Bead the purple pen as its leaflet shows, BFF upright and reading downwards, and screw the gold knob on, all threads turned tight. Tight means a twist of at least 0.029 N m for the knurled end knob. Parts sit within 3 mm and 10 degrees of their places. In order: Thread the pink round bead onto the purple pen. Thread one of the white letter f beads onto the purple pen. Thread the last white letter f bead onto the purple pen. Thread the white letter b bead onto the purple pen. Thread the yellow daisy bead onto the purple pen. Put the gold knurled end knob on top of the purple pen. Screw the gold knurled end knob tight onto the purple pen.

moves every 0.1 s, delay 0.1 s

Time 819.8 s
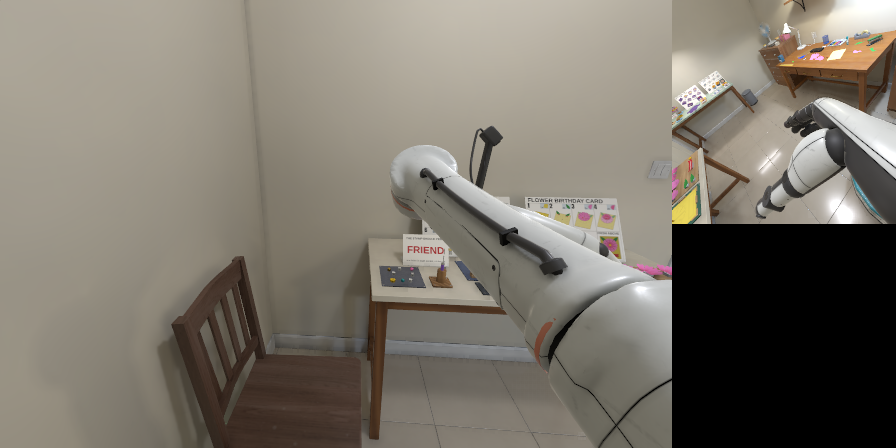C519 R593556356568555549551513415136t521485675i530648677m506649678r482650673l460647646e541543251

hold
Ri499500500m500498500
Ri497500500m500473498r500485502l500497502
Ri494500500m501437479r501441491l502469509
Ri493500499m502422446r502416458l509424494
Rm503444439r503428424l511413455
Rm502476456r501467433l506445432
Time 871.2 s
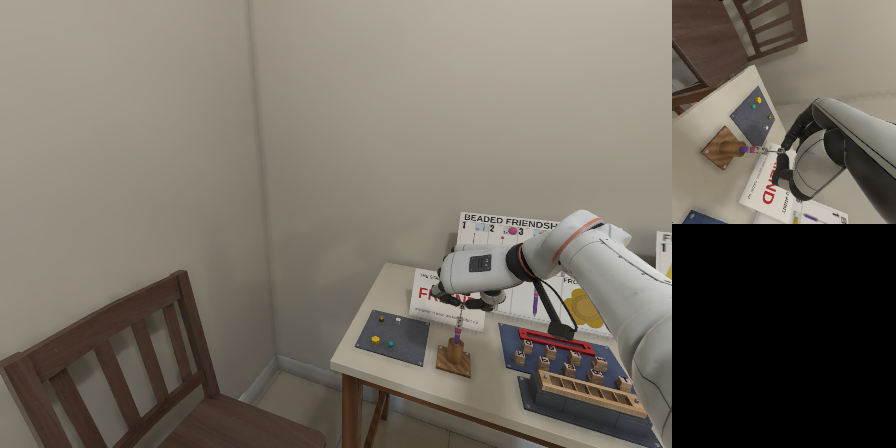C519 R570597390524580555408500540000t524551654i526580657m509562594r486559583l469558576e541543253

R500502499
R500503500
R500502500
hold
hold
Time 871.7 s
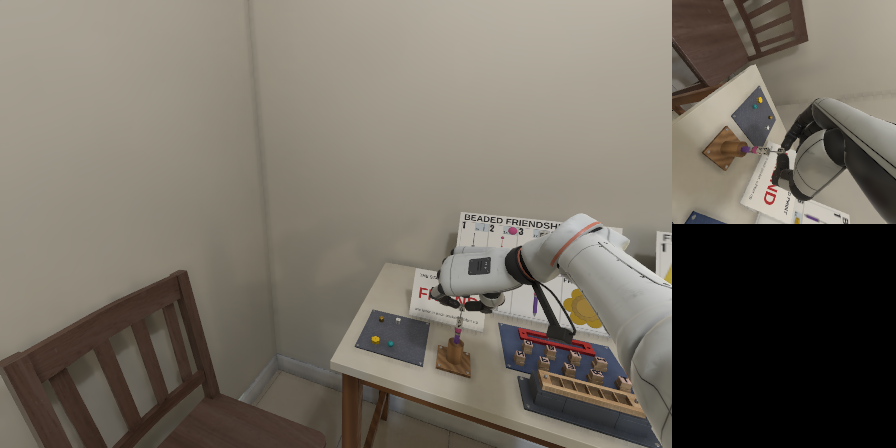C519 R570599390524580555408500540000t524551654i526580657m509562594r486559583l469558576e541543253

hold
R500505499500498500500
R500509499500496500500i500498499m500500501r500500501l501500501
R501511500500496500500t500501500i500499500r500500501l500500501
R501510499500497500500t500499500i500501500m500500499r500500499l500500499
R500506499t500498500i500501500m500500499r500500499l500500499
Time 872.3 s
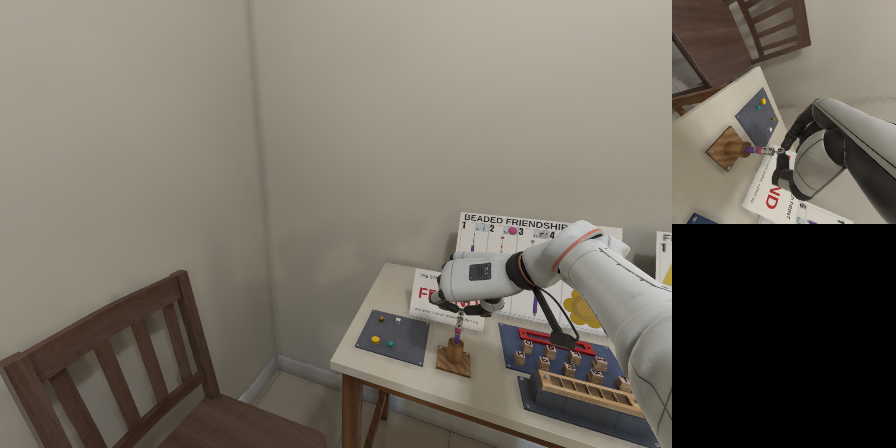C519 R570602390521580556406500535000t524551654i526580657m509562594r486559584l469558576e542543255

Rt500498500i500502500
Rt500497500i500503500
Rt500496500i499504500
Rt500498500i499504499m500500506r500498504l500500502
Rm500500508r500497505l500500504
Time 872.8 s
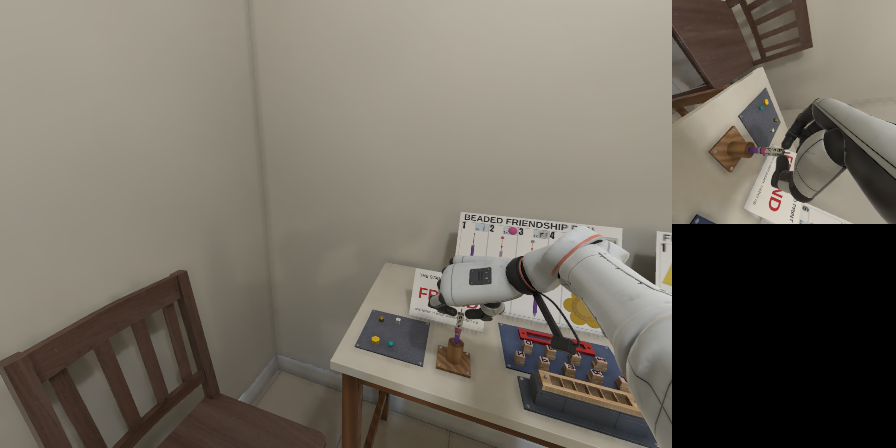C519 R570604390521580556406500534005t524547654i526584657m509562593r486559583l469558575e542543255

R500499499t500501500m500500505r500497505l501499505
R498496494m500500503r500500503l501500504
R495492489500501500500m499500503r500500503
R489486483500502500500r500500503l500500502
R483484480499503500500t500497500i500503500m500500503r500500503l500500502
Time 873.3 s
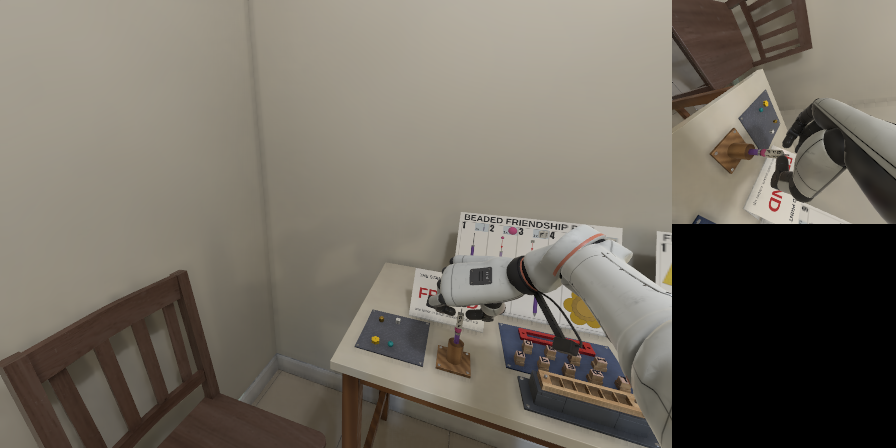C519 R569602388521580556406500535006t524547654i525587657m509562601r486556590l469557581e540543253

R478489488498511501500t500496500i499504500m500500503
R474496499498518502500i500503500r500501502l501499501
R473499505498519502500l501499501
R475499505498518502500
R475498505499517502500l500499501
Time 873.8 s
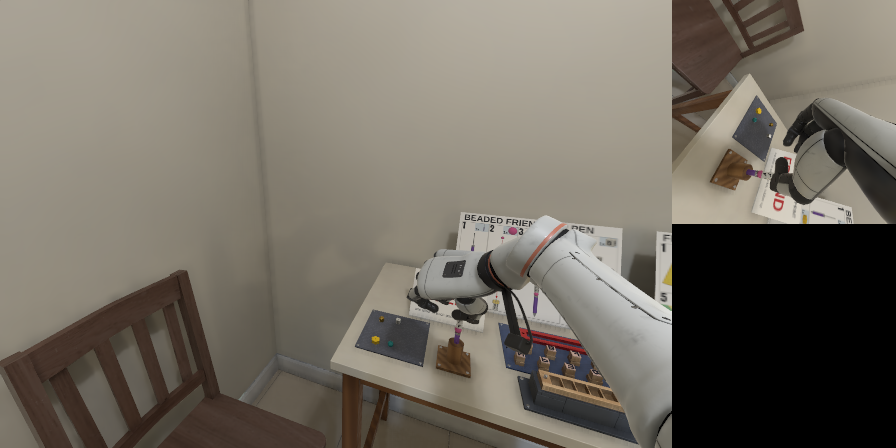C519 R556598384533583546419500559012t524543654i525590657m509561605r486557593l470556584e537545238

R475499505500516502500
R476500506500515502500
R477501506499515502500
R477502507499516502500
R479504508499517502500
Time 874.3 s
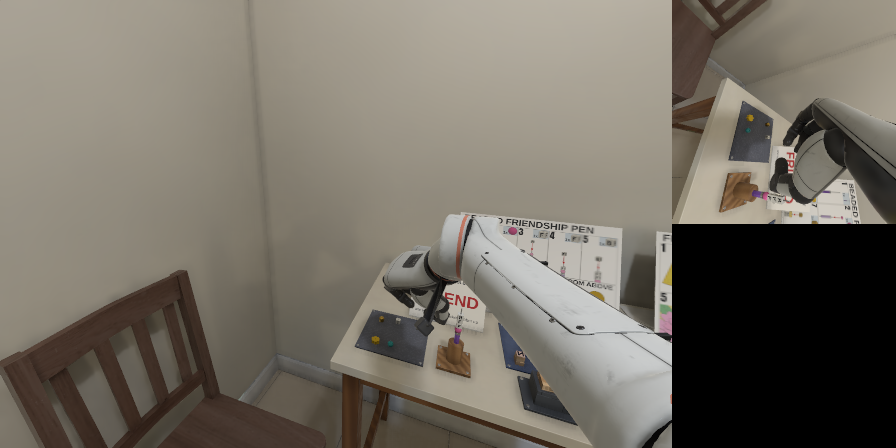C519 R544599386542585531441500581012t524543654i525590657m509561605r486557594l469555584e541544239

R480507509499517502500
R480511512499518502500
R481519517500521503500
R481529521500523503500
R485538524500523503500
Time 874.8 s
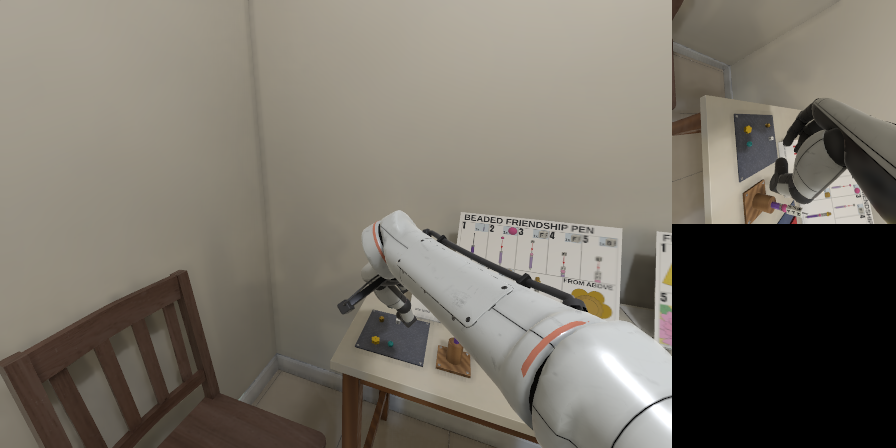C519 R534604391546588514471500596012t524543654i525590657m509561605r486557594l469555584e541543251

R489542526500523503500
R493538522500521503500
R495531517500518502500
R498523510501511501500
R499517504
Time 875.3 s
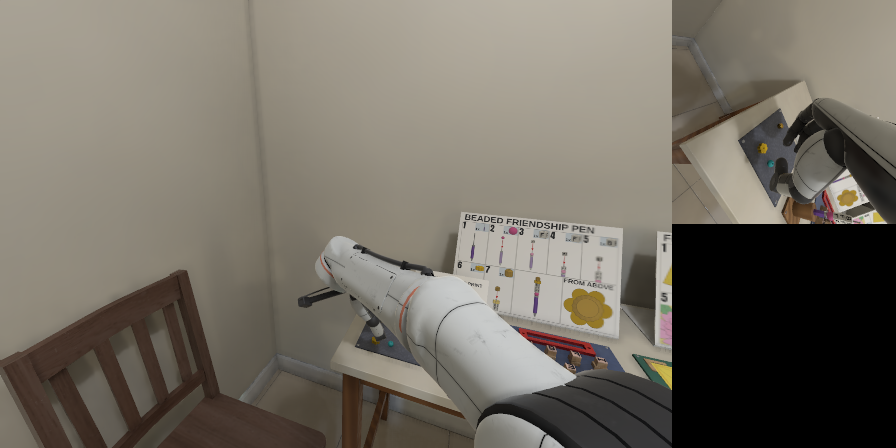C519 R528624402543590494512501599012t524543654i525591657m509561605r486557594l469555584e534546275

R500508500
hold
R501499499500500501500
hold
hold
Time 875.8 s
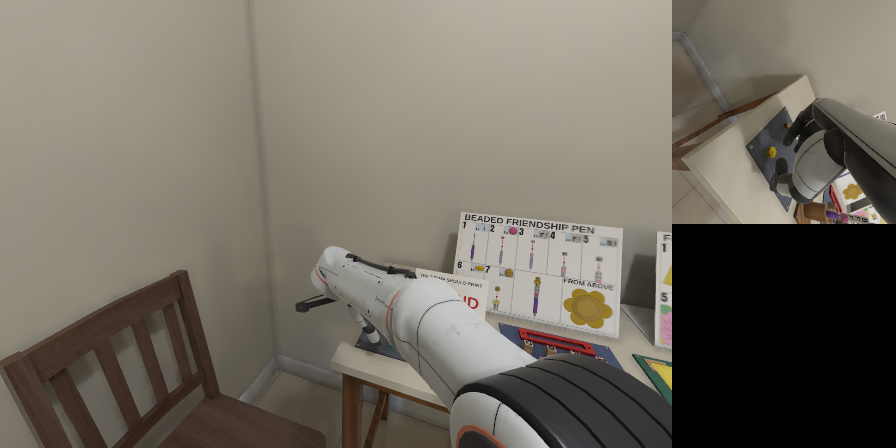C519 R527629403542591493515500599012t524543654i525591657m509561605r486557594l469555584e533547278

R499505500
R497510500
R497512500
R499510500t500503500i500497500
R500508499t500505500i500495500
